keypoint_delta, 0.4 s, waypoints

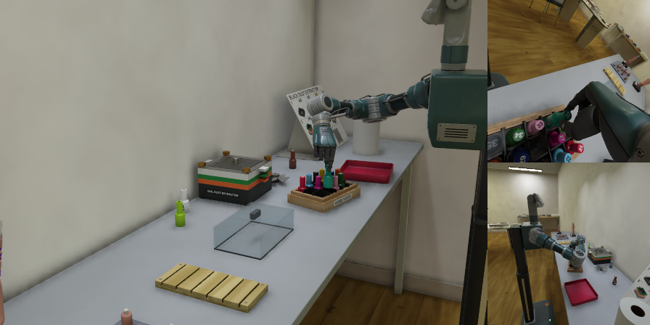R 284 460 1596, 0 100 0, 2 0 -100, 7, tips 15 30 124, 16 59 126, 7 45 63, -10 42 56, -22 42 51. Base. Camera 1488, 0 27 96, 100 2 0

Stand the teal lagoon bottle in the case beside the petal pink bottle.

R499507502502501488501500502t501514495i502485495m500499501r500500500l501500500 B500500500
